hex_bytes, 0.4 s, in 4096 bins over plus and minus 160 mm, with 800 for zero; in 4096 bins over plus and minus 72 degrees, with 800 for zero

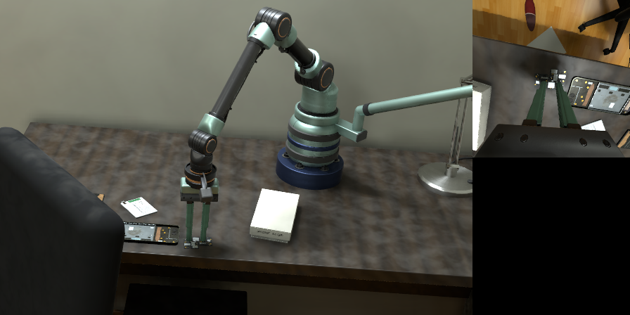R -11 977 1484, 0 100 0, -100 0 -9, 20. Camera 990, 4 46 89, 100 -8 0

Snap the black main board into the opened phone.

7F781A7A7800800800E32
